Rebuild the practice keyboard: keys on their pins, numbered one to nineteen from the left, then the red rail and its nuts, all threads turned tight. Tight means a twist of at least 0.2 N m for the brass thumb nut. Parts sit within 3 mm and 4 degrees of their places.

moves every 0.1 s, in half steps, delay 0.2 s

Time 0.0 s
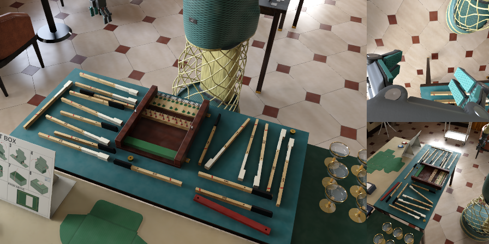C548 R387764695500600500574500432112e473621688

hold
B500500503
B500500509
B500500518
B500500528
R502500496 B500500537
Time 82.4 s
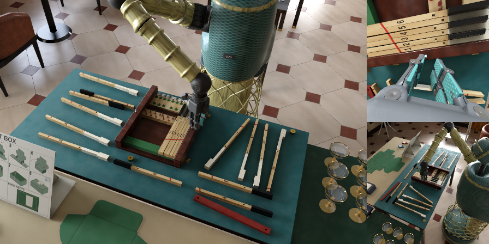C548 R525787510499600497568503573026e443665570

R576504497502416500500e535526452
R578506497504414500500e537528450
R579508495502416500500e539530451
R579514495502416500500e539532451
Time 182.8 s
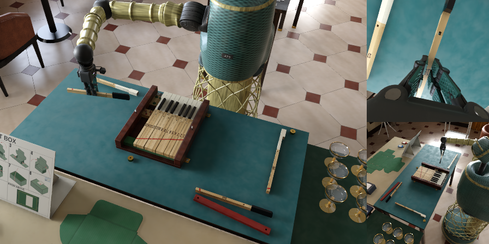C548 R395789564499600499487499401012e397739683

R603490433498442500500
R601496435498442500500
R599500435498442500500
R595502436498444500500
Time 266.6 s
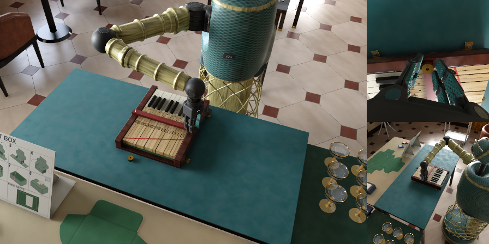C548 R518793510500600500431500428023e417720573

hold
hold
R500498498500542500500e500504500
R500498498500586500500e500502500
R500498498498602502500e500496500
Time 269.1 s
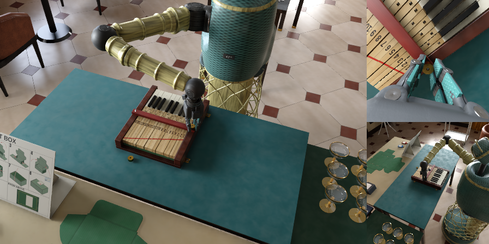C548 R518793510501600501600499504023e418716573

R498498498498598502500e502498498
R498498498500580502500
R500498498500556502500
R500498498500532502500
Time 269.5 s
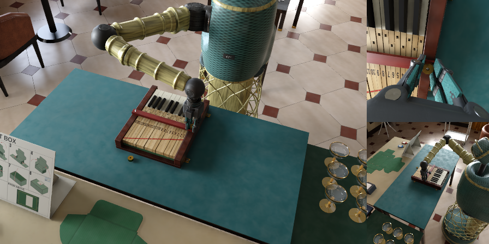C548 R518793510501600500579499439023e418716573

hold
hold
R498498498500516502500e500502500
R498498498500530502500
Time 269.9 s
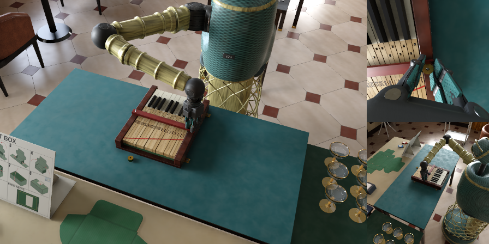C548 R518793510501600500570500429023e418714573

R498498498500524502500
hold
hold
R500498498498516500500e500504500
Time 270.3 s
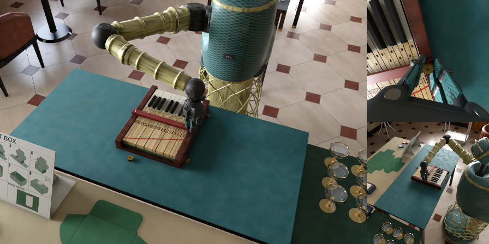C548 R518793510500600500559500419023e418714573

R500498498498530502500
R500498498500524502500
hold
hold
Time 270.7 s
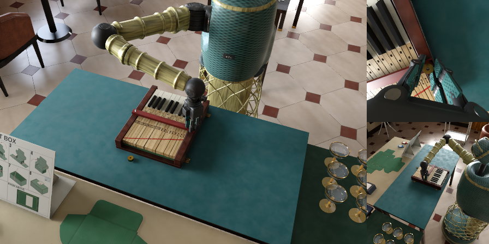C548 R518793510500600500547500412023e418714573

R500498500498518500500
R500498500498532500500e498500504
R500498498500524500500
hold
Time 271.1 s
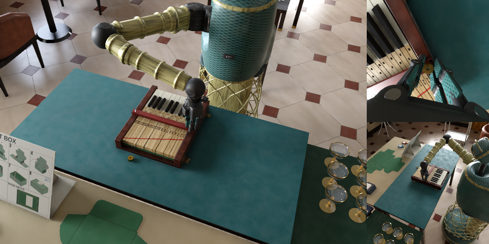C548 R518793510500600500539500408023e418714573

hold
R500498498500518500500
R500498498498530500500e498500502
R498498498498522500500
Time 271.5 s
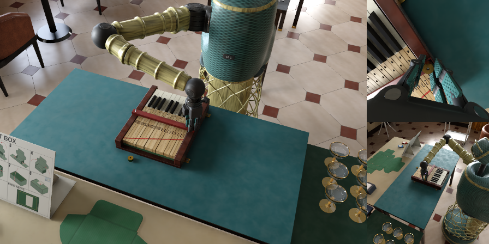C548 R518793510500600501528500404023e418714573

hold
R500500498500504502500
R500500498500502502500
hold
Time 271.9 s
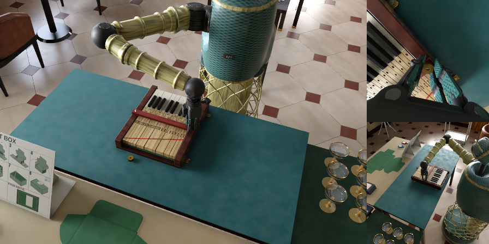C548 R518793510500600500518500402022e418714573

R498500498500502500500
R498500498500516500504
R498500498500530500500
R498500498500524502500e498504500
hold
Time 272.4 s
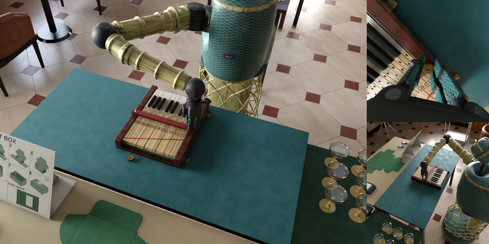C548 R518793510501600500513500401023e418714573

hold
hold
hold
hold
R500500498498518500500
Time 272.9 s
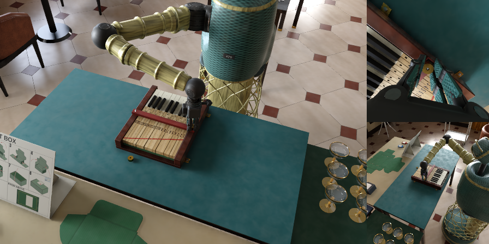C548 R518793510500600500503500400023e418715573

R500500498498532500500
R498500498500524500500
R498500498500510502500
hold
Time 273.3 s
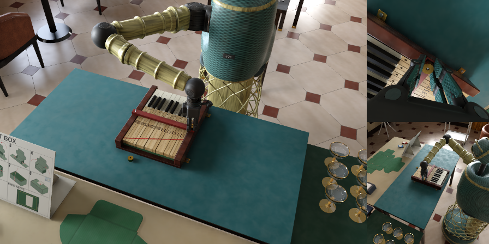C548 R518793510501600500491500400023e418714573

hold
R498500498500522500500
R498500498498536500511e500500502
R500500498498528502500
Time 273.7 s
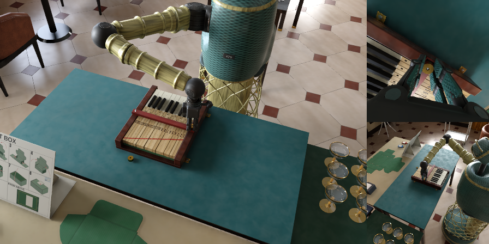C548 R517793510501600500483501401023e418713573

hold
hold
R500496502500500500508
R498476500500498500500
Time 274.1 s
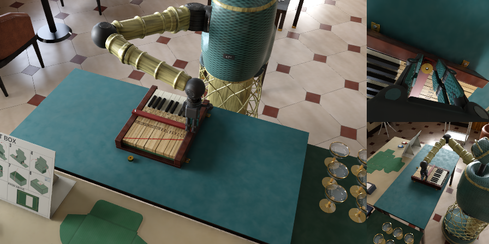C548 R518793510500600500471500404034e418713573

R494458498500492500500e495488510
R475456490500470500500
R453468481502446500500
R438480474502430500500e480502531
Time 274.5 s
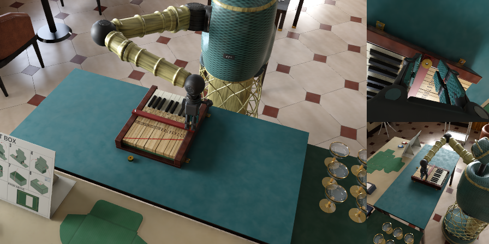C548 R515786509500600499481499402042e417711576

R432488469502422498500e478512533
R430494471502418498500e478518531
R430498471500420500500e482512527
R430500469500418500500e482512527
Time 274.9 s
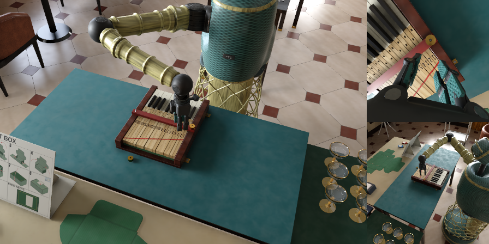C548 R502783504501600500529500404042e413711581

R430500469500418500500e484510525
R432498471500418500500e487512521
R430498471500418500500e487512521
R428500469500416500500e491510515
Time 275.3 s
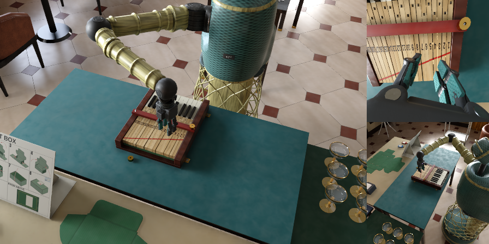C548 R485783496501600500584499445042e409715588

R426500469500416500500e491510515
R428500469500416500500e493508512
R428500469498416500500e493508512
R428504469498416502500e495508508
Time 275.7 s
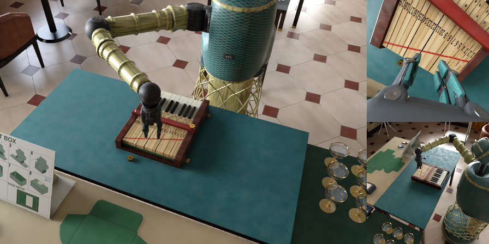C548 R469783489501600501600499505042e407717591

R430508471500418502500e498512502
R432520469500418500500e498518500
R436536472498424500500e498518500
R453558481498446500500e498524500
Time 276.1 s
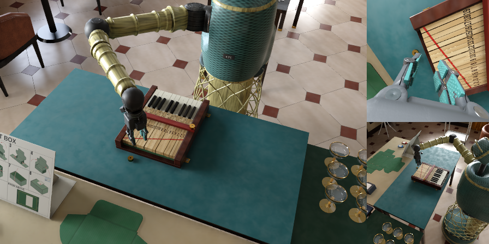C548 R453785482501600501578499563042e406720592

R475570488500468502500e500532494
R492566495500486502500
R500554498
R502532502
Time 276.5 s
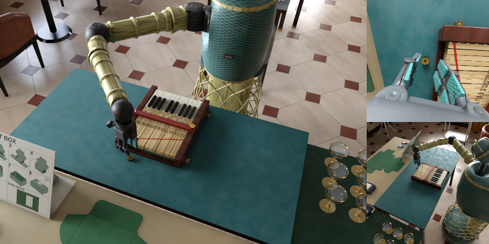C548 R446797479500600501557499582042e406725591

hold
hold
hold
hold
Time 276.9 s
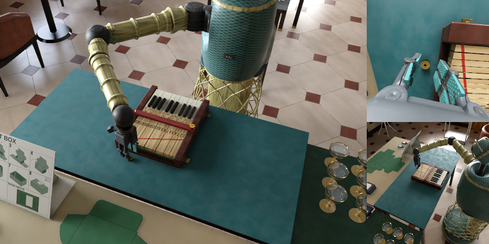C548 R446803480500600500557500582042e406727591

R500500498500480500500
R500500496500458500500e500506500
R502498494500436500500
R500498494500418500500e502502496
R501498492500408498500
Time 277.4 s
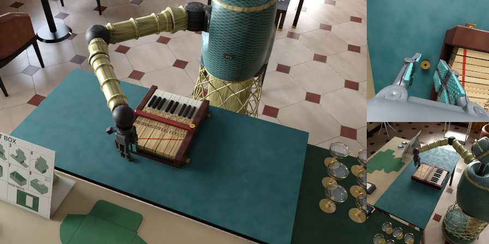C548 R446803479500600500538500593042e406727590

R501500492500402498500e502506494
R499498492500400500500e502506494
R498500494500400500500e502500496
R500500494500404500500
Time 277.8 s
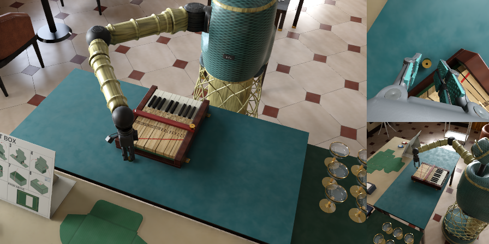C548 R445803477500600500469500595042e407728589

R500498494500412500500e502504494
R500498494500428500500
R500500496500448500500
R502500498500472500500
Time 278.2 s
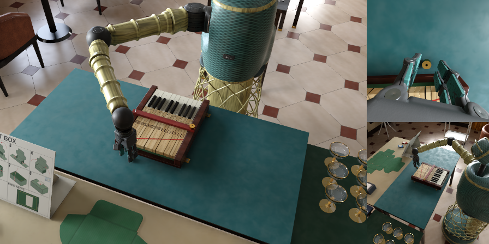C548 R445803476500600500419500559042e407728588

R502498498500490500500
hold
hold
R505518508500502498500
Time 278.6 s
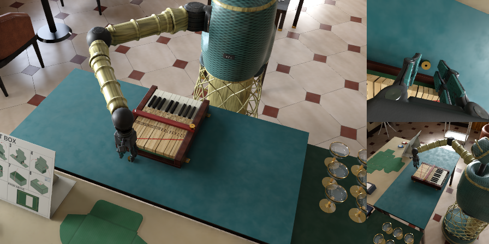C548 R445803475500600500407500537042e408728587

R509536515e495520508
R507544511e498526502
R504536504
R502520502
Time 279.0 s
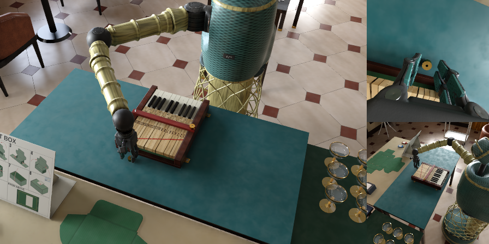C548 R446807477500600500407500537042e407730588

hold
hold
R500500500500500500473
hold
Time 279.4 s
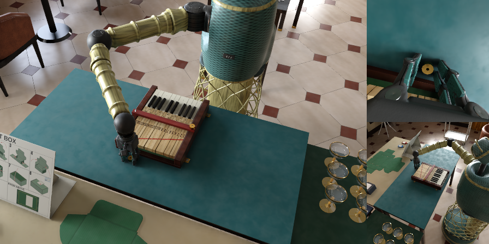C548 R446812477501600500407501537042e407732588

hold
hold
hold
hold
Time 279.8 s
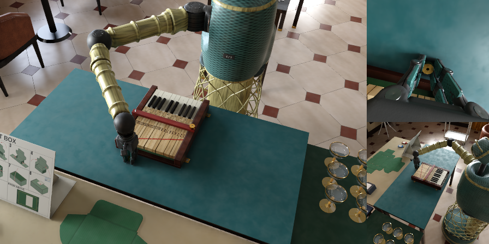C548 R446812477501600500407501537023e407732588

R502474500
R502446500
R502416504e498468506
R503404514500498500500e493468518
R501404542500490500500e483466539
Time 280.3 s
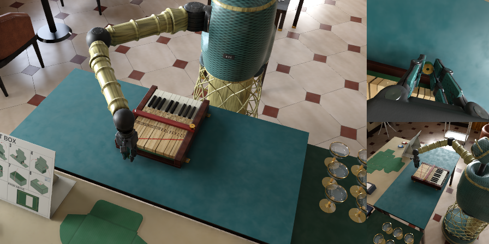C548 R446804478501600500407501537023e407729589

R505418573502480500500e474470564
R505446601502474500500e468482582
R506474617502472500500e465500596
R506492621502470500500
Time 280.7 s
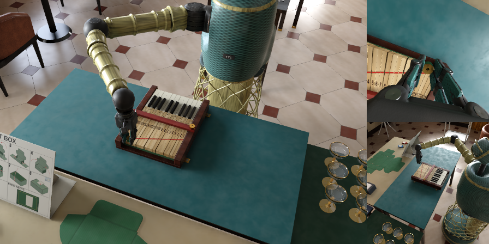C548 R447785489500600499404500528023e403722598

R506500619502470498500
R508502617502472498500e477510603
R508502613502472498500e481518601
R507504609502472500500
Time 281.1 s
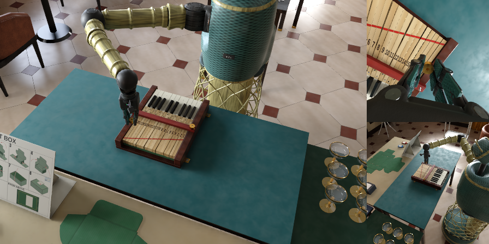C548 R448784517500600499400500504023e395723625

R505506599502474500500
R505512579502480500500
R504514554504486498500
R502510528
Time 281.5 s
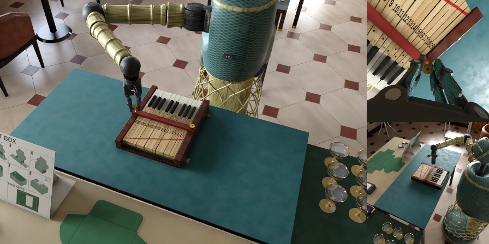C548 R449785537500600498401499487023e392725641

R501504508
hold
hold
R501500490
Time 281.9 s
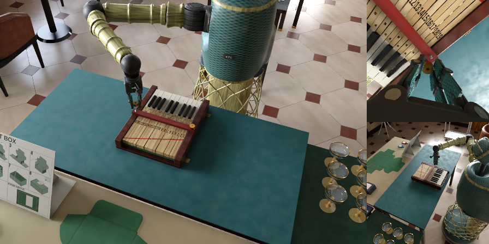C548 R449787542500600500402500483023e392726647

R500502478
R502506476
R501508480
R501508490498500502500
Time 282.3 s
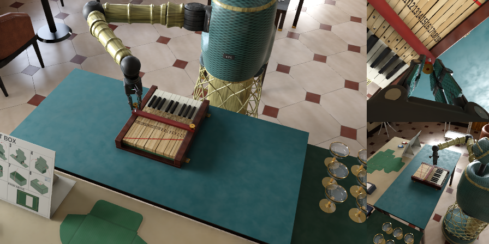C548 R449787539500600501402501483023e392726645

R500508496
R502506500
R502504502
R502504502
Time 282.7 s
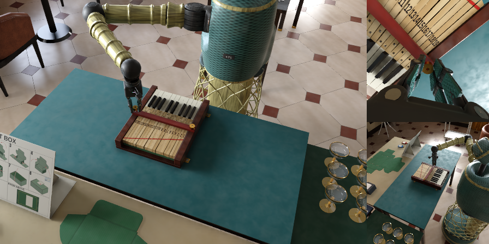C548 R449789537500600500402500483023e392726642

R500506500
R500504500
hold
hold
